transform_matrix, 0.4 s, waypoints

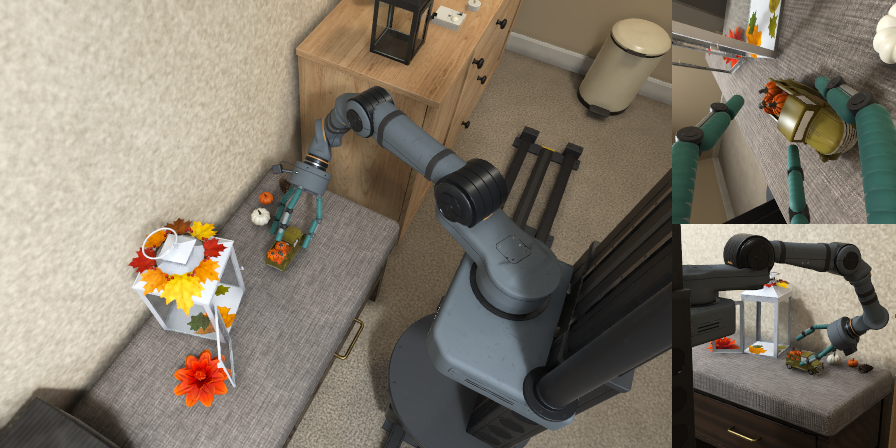R 583 -11 66, -3 83 -56, 88 -24 -40, 98. Base. Camera 180 535 1152, 24 -50 -83, -88 -47 3
matrix: 0.469 0.883 -0.033 0.583 0.508 -0.239 0.827 -0.011 0.722 -0.404 -0.561 0.066; gripper: 0.098
base: 0.000 0.000 0.000

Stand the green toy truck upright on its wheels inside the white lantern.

matrix: 0.469 0.883 -0.032 0.583 0.509 -0.241 0.826 -0.009 0.722 -0.404 -0.562 0.062
